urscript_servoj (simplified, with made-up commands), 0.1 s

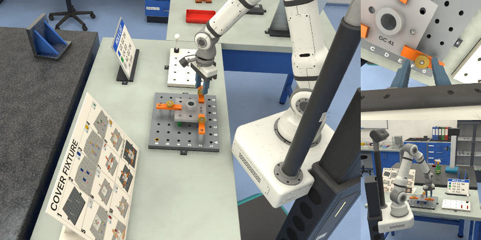R joints -32 18 129 0 33 118, 392 208 966, 0 0 -100, 100 8 0, 38. Torso joints 543. Base. Camera -497 773 1816, 63 -34 -70, -44 -90 4
servoj([-0.5624, 0.3183, 2.2563, -0.0062, 0.5683, 2.0545])
rq_move(166)
set_torso([0.543])
set_base([0.000, 0.000, 0.0000])

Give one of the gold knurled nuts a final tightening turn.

servoj([-0.6474, 0.2382, 2.2926, -0.0063, 0.6130, 1.8318])
set_base([0.000, 0.000, 0.0004])
